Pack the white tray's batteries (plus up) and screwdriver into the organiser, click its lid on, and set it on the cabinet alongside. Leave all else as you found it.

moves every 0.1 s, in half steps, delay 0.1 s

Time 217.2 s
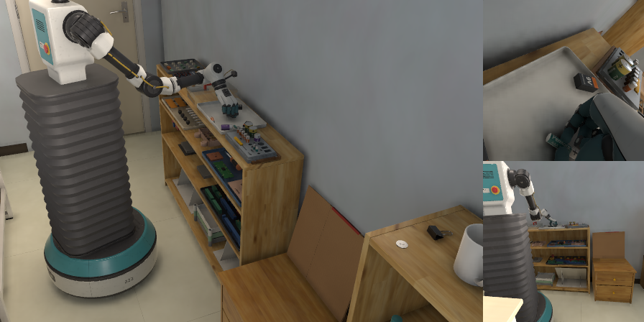C530 R492713716500600500563500422000t518535605i519555607m506544572r490540564l479540558e404668699

R497474501t500506498m500500497r500500497l500500498
R502472510m500500497r500500497l500500498
R507484526
R509502531m500500497r500501497l500501498
R505514521
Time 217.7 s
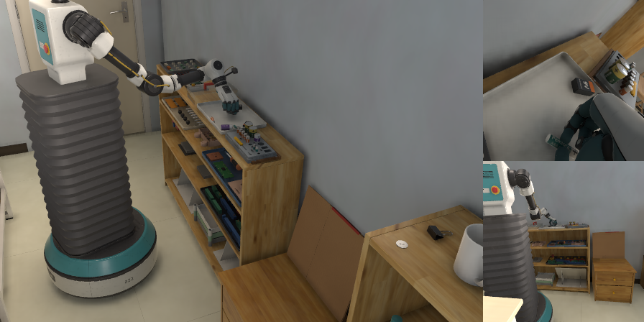C530 R493709718500600500562500422000t518535606i519554608m507544567r490540559l479540554e405666701

R500516504i502493495m500500497l500501498
hold
Rm500501498r499501499l500501498
hold
hold
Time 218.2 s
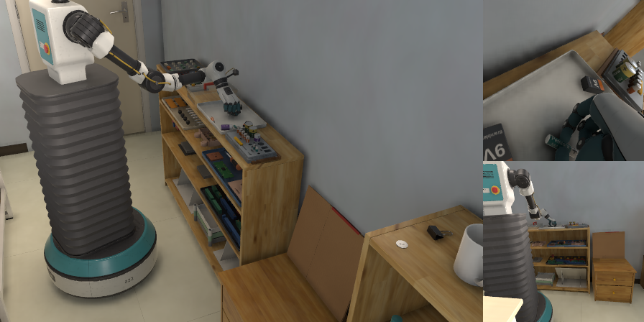C530 R494712721500600500563500422000t518535606i520554608m507544564r490541557l478541552e406664703

Rt500505498i500494497r500501500
Rt500502499i500498499r501500500
Rt500499500i500501500
Rt500496501i500503500r500499500l500500501
Rt500494501i500505500
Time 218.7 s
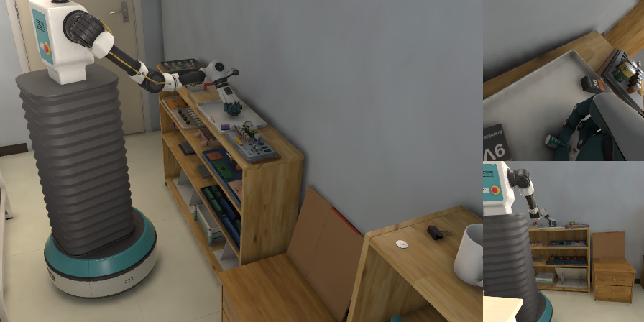C530 R494712721500600500563500422000t517535606i520555608m507545563r490542556l478542551e406664703

Rt500492501i499511499m500499505r499499504l500499501
Rt500497500i498508500m500500506r500499504l501497503
Rm500500506r500502505l501497504
Rt500502499m500500506r500500505l501499505
R498496499503498495500l500500504
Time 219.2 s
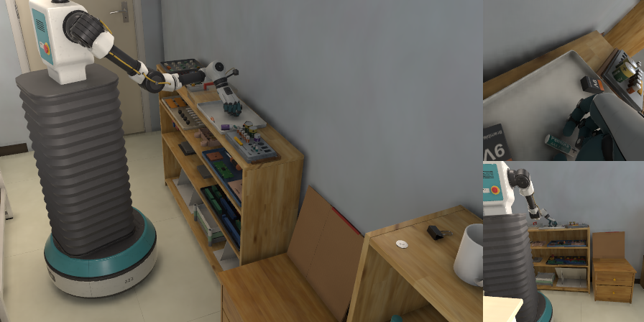C530 R494712721500600500563500422012t517527607i519565608m507544568r490540560l478540553e406664703

R495494497508498488500m500499504r500498503
R491496496517494479500r500500502l500500502
R488496492525492472500r500500502
R487498491530490468500l501500501
R487500491530490466500
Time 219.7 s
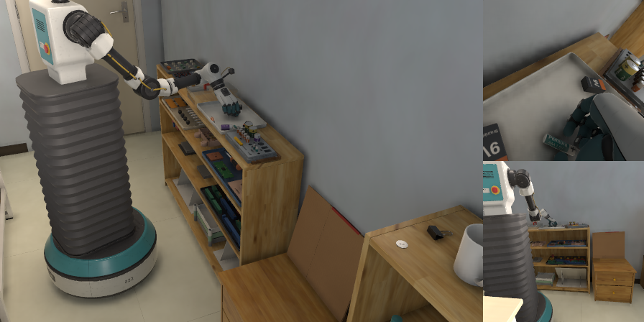C530 R493712721509599508565500424010t517529606i518565608m507543574r490540565l478539558e400672697

R487502494526492471500
R491502496520494479500
hold
hold
hold
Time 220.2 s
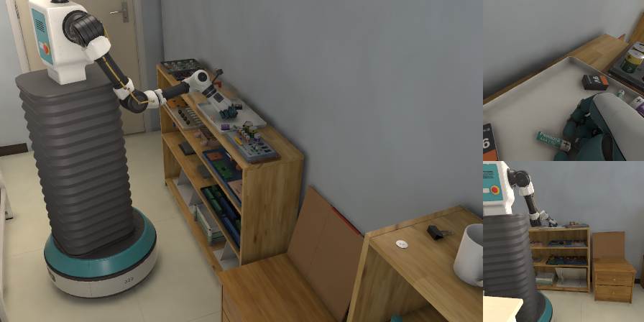C530 R492713720530591529570500428010t517529606i518565608m507543574r490540566l479539559e390681686

hold
hold
Rt500505501i500495500
hold
R496496500501500498500t500504500i500495500
Rt500502500i500495500
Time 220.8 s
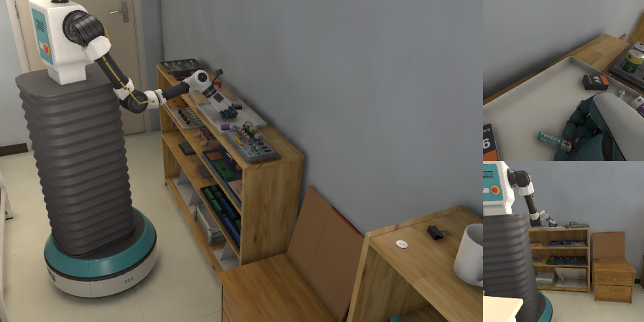C530 R492713720530591529570500428005t517532607i518562608m507543574r490540566l479539559e390681686

Ri500495500
Rt500497500i501495500
Rt500496500i501494500
Rt500501499i500498499
Rt501506498i501497497m500500498r500500498l500500498
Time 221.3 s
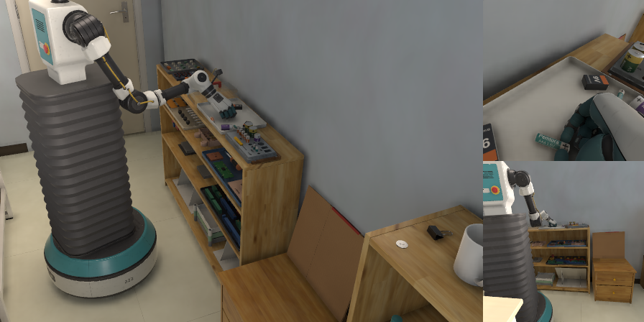C530 R492713720531591530570500428002t517532607i519555609m507543574r490540566l479539559e390681685

Rt501509496i501495495m500500497r500500497
R498496499t501506497i501495497l501500497
R498494499t501506497i501494497m500500497r500500497
R498492499m500500497r500500497l501501498
R497490501t500506498i501493497m500500497l500500498
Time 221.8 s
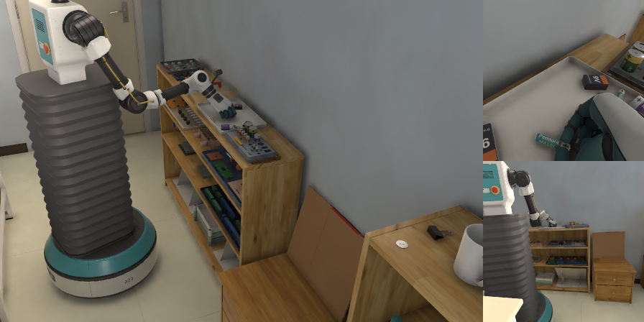C530 R492713720530591530570500428000t518535606i519554607m507543571r490540563l479539556e390681685

R499486502m500500497r500500497l500500498
R497480501
R497480501t500507497m500500497r500501497l500501498
hold
Rm500500497r500501498l500501498
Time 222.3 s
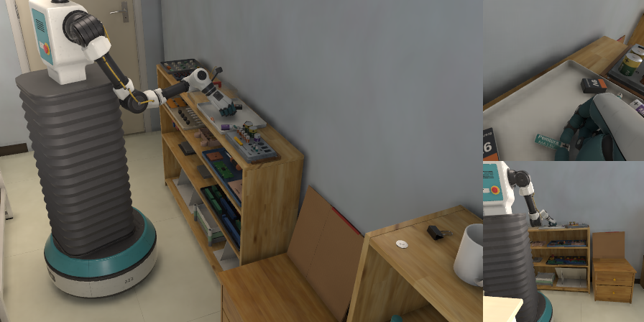C530 R492710720530591530570500428000t517535606i519554608m507544567r490540559l479540554e390681685

R498496499
Rm500501498r499501498l500501499
R498492499
R500478491496496503500
R504458478492492507500r500502499l500501499
R514442445481480515500
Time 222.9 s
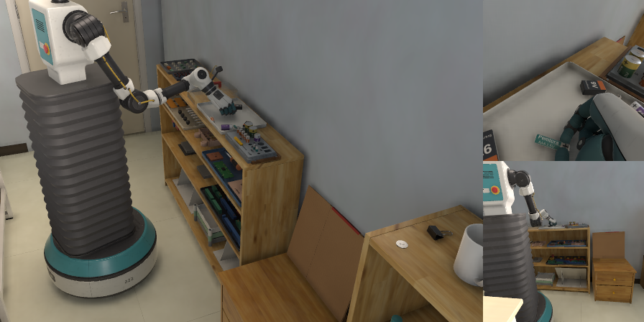C530 R492708719530591529570500429000t517535606i519554608m507545563r490542556l478541551e391681685

R525436414472468524500
R532438386461458529500
R535444377456456529500
R535452377451454527500i502493495
R534458378450454524500t501508496
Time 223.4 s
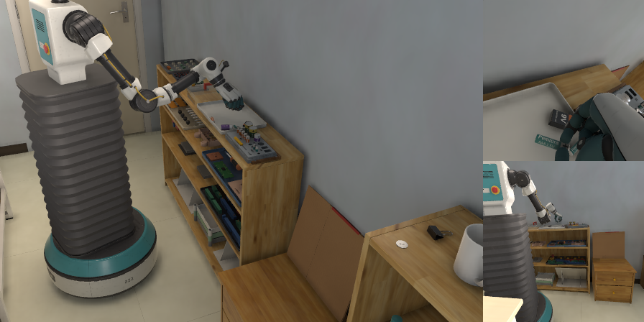C530 R498696697506599510586499449000t517535606i519554608m507545563r490543556l478542551e405674671

R533464376448454519500
R533468376446454513500
R535474377446454509500
R533480376445454506500
R533488376444452501500
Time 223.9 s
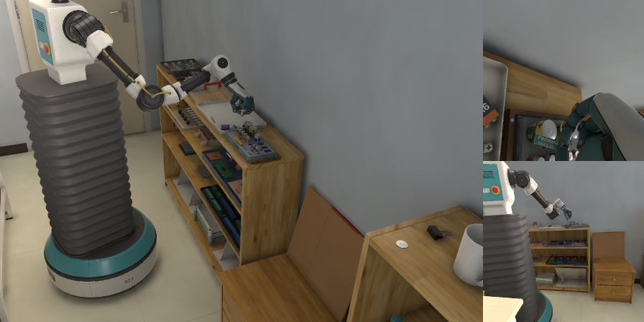C530 R506688666496594467599500486000t517535606i520554608m507545563r490543556l478542551e414665654

R532498378444454496500
R530516383447456494500
R527532397453460492500
R517544430470472494500
R508546466485486495500
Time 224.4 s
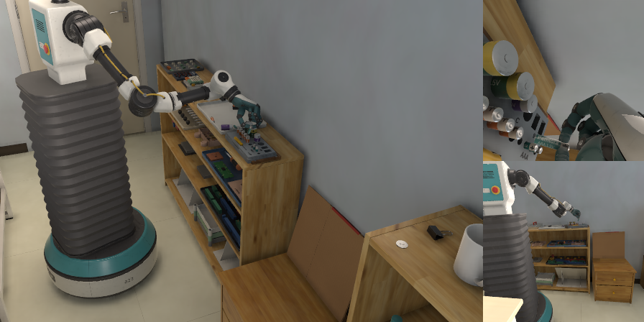C530 R515689636516571431597500523000t517535606i520554608m507545563r490543556l478542551e410660635

R500530491t501507497i500494497
Rt501504498i499496498
Rt501503498i499497498r500500501l501499501
Rm500500501r500499501
Rr500499502l501499502
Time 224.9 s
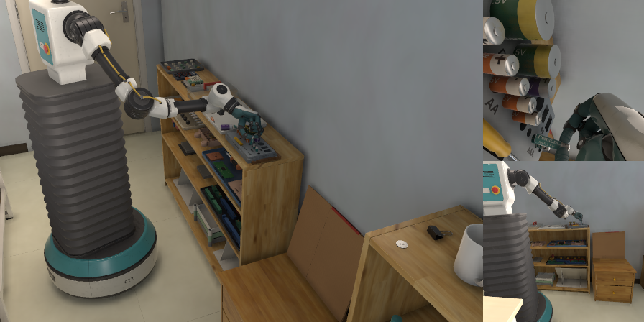C530 R517696631522566428596500529000t518534606i519554608m507545563r490543556l478542551e407662633

R498500504500502496500
R502504505498504486500i501496498
R501506507497504483500t500504498
R500506504499502488500r500501499l500500499
R496506503
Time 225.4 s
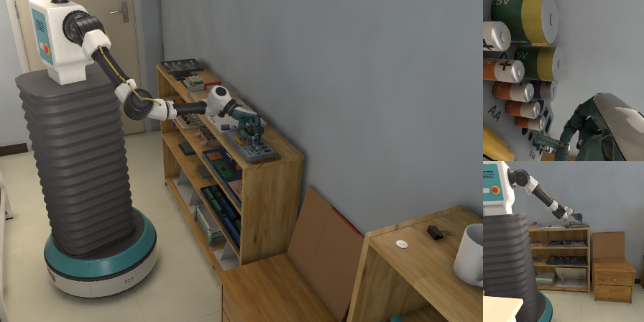C530 R517697631524564427596495527000t518535606i519554608m507545564r490542558l479541552e406663635

R497506501m500500499
R498502499r500500499
R500498496i500495498l500501499
R499496497495500497500t500505498
R497500501485502495500i501494497
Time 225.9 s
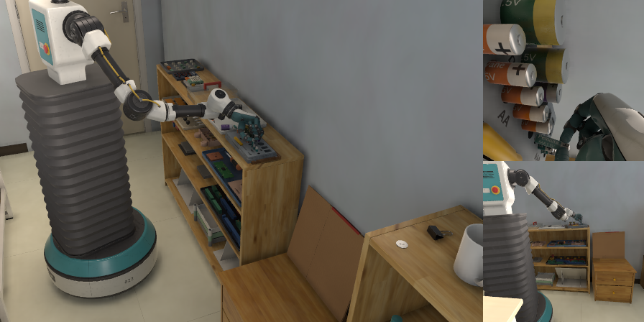C530 R517698631526563427596492527000t518535606i519554608m507545563r490543557l478541551e406664635

R496502509482502496500t500506498
R495504511
R496500509
Rt501506497
hold
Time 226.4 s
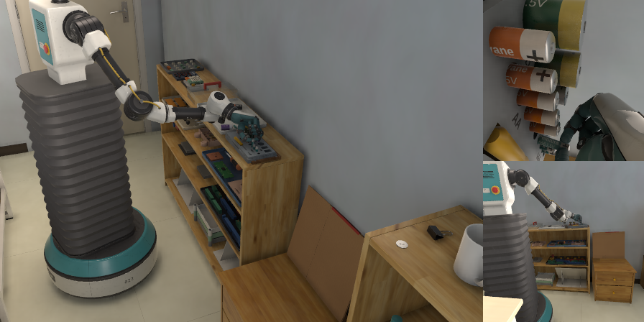C530 R517699632527556421596492527000t517535607i519554608m507545563r490543556l478542551e405667639

hold
R497500505506498501500
R496506509512498504500
R496512507513500504500i501493496
R498514504512500504500t500507497
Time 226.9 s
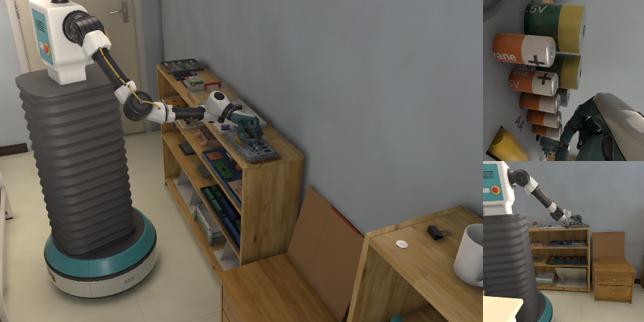C530 R517700633527559424596492527000t517535606i519554608m507545563r490543556l478542551e405667639

R499510502
hold
hold
Rt501506497i501494496
Rt501504498i501496498
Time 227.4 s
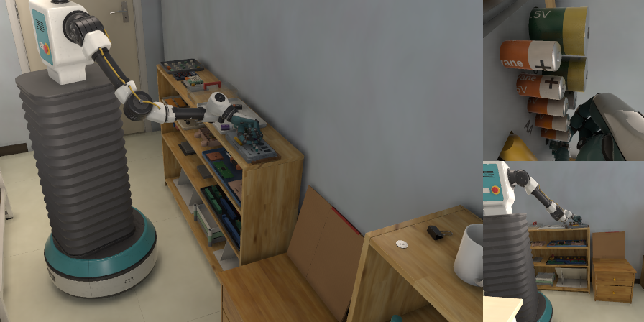C530 R517703633526563427596492527000t517535607i519554608m507545563r490543556l478542551e405667639

Rm500500501l501499501
Rr500500501
hold
hold
R496494503t500502499i500498499
Rt499500500i500499500r500500499
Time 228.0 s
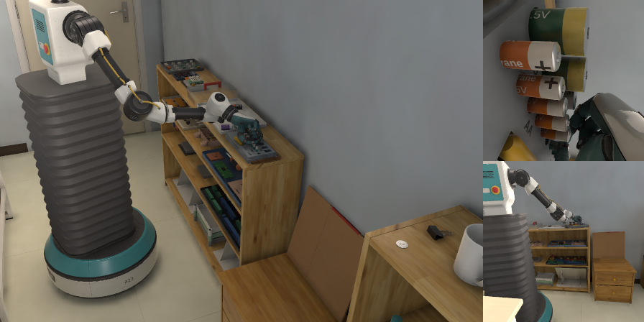C530 R517703633526563427596492527000t517535607i519554609m507545564r490543557l479541552e405667639

Rt500498500i500502500
Rt500496500i500505500
Rt500493500i499510499m500499502r500499502l500499502
Rt500497500i499507499m500499506l501498503
Rt501500500m500499507r500498506l500499505
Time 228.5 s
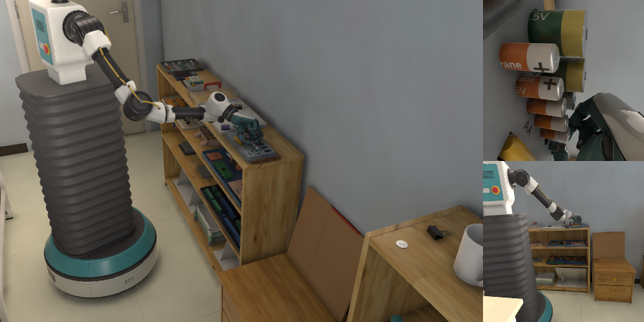C530 R516703634526563427596492527006t517531607i519559609m507544564r490542557l479541552e405667639

Rm499500506l500499503
R499486502m499500505l500500502
R499470502t500501500r500500502l500500502
R491454513r500500502
R476448535
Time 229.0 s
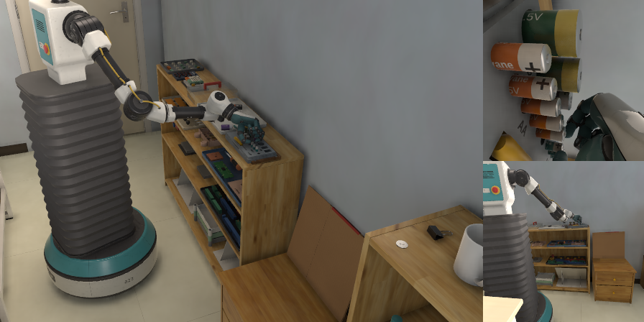C530 R517701634526563427596492527008t518530607i518563608m506543573r490540563l478539557e405666638

R468456551r500500502l500500502
R465470556
R474486543
R486494524
R496496507500502500500l501500500
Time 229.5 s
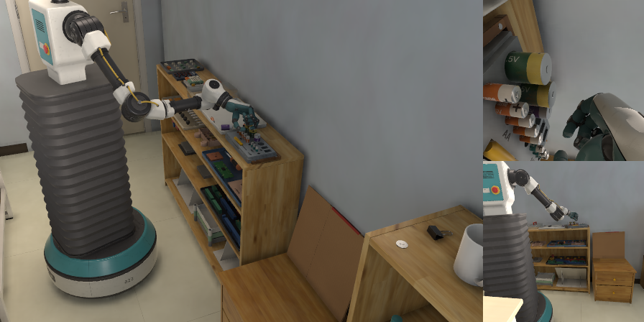C530 R511693644526563427596492527007t518531607i518563608m506543574r490540566l478539559e403668638

hold
hold
hold
Rt500497504i499504506
Rt500486513i497517515
